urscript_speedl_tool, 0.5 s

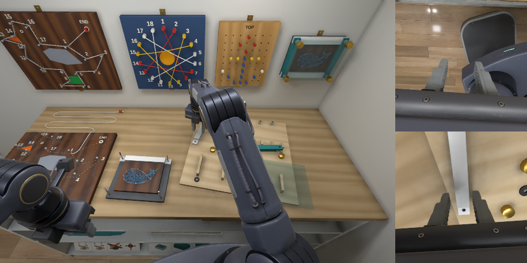R 5 644 611, 0 100 0, 93 0 -37, 34. L -271 482 133, 0 100 0, 100 0 -6, 40. Base. Head -16 47. Camera 703, 0 73 68, 100 0 0

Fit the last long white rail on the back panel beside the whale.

speedl(in_tool([0.010, 0.002, 0.041, 0.00, 0.00, 0.00]), a=5) # right
rq_move(176) # right
speedl(in_tool([0.000, 0.000, 0.000, 0.00, 0.00, 0.00]), a=5) # left
rq_move(161) # left
set_base([0.000, 0.000, 0.000])
set_head([0.00, 0.00])
